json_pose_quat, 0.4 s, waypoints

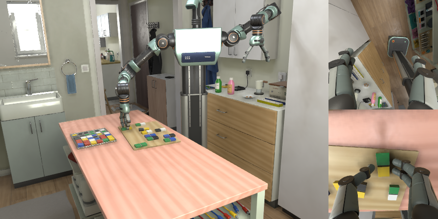R 381 -494 31, -1 0 -100, -91 -42 0, 39, tips 0 -28 146, 12 29 146, -12 28 147. L 314 326 392, 0 0 -100, 0 -100 0, 126, tips 0 75 145, 12 -74 147, -12 -74 147. Base. Camera 2015 -313 564, -96 3 -26, 5 100 -4
{"right": {"position": [0.381, -0.494, 0.031], "rotation": [0.002, 0.842, -0.540, -0.002], "gripper": 0.039, "thumb": [0.000, -0.028, 0.146], "index": [0.012, 0.029, 0.146], "middle": [-0.012, 0.028, 0.147]}, "left": {"position": [0.314, 0.326, 0.392], "rotation": [0.000, -1.000, 0.000, 0.001], "gripper": 0.126, "thumb": [0.000, 0.075, 0.145], "index": [0.012, -0.074, 0.147], "middle": [-0.012, -0.074, 0.147]}, "base": [0.000, 0.000, 0.000]}

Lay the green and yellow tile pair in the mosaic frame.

{"right": {"position": [0.380, -0.494, 0.027], "rotation": [0.002, 0.842, -0.540, -0.001], "gripper": 0.012, "thumb": [0.000, -0.018, 0.146], "index": [0.012, 0.021, 0.146], "middle": [-0.012, 0.020, 0.146]}}
